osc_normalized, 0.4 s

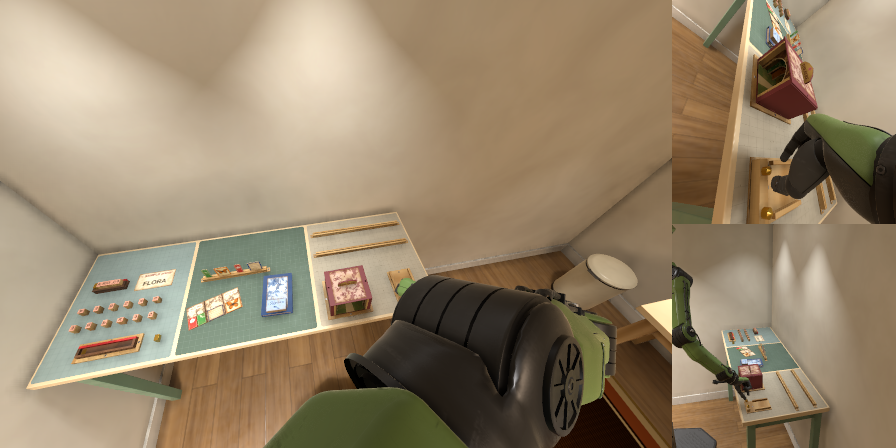R 210 -500 63, 16 -39 -91, 93 37 0, 13, tips 15 27 124, 16 67 125, 6 44 75, -10 40 66. Base. Head -43 49. Camera 107 -54 886, 48 -45 -76, -68 -73 0

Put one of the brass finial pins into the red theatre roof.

[-0.010, 0.005, -0.048, -0.003, -0.006, -0.024, 0.73, 0.000, 0.000, 0.000, 0.000, 0.000, 0.000, 0.000, 0.000, 0.000, 0.000, 0.000, 0.000, 0.000, 0.000, 0.000, 0.000, 0.000]
